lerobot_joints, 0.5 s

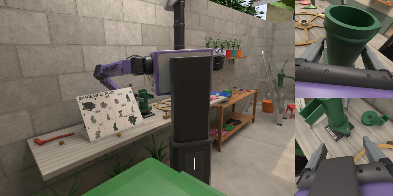R joints 102 38 56 102 -22 -32 -64, 484 -2 989, 0 77 -64, 100 0 0, 94. L joints 83 57 60 84 17 -80 80, 455 175 946, -21 -93 -29, -97 22 -1, 94. Torso joints 823. Base. Camera -929 364 1282, 96 -16 -23, -17 -98 -5
{"right_j1.pos": 102.4, "right_j2.pos": 38.2, "right_j3.pos": 56.3, "right_j4.pos": 102.5, "right_j5.pos": -21.8, "right_j6.pos": -32.3, "right_j7.pos": -63.9, "right_grip.pos": 100, "left_j1.pos": 83.2, "left_j2.pos": 56.6, "left_j3.pos": 60.1, "left_j4.pos": 84.2, "left_j5.pos": 17.3, "left_j6.pos": -79.9, "left_j7.pos": 79.8, "left_grip.pos": 100, "t1.pos": 822.7, "forward.pos": 0.0, "left.pos": 0.0, "turn_left.pos": 0.0}

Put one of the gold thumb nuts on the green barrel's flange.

{"right_j1.pos": 102.4, "right_j2.pos": 38.2, "right_j3.pos": 56.2, "right_j4.pos": 102.5, "right_j5.pos": -21.9, "right_j6.pos": -32.3, "right_j7.pos": -63.9, "right_grip.pos": 100, "left_j1.pos": 84.5, "left_j2.pos": 57.9, "left_j3.pos": 59.9, "left_j4.pos": 82.7, "left_j5.pos": 18.4, "left_j6.pos": -83.9, "left_j7.pos": 81.9, "left_grip.pos": 100, "t1.pos": 822.7, "forward.pos": 0.0, "left.pos": 0.0, "turn_left.pos": 0.0}
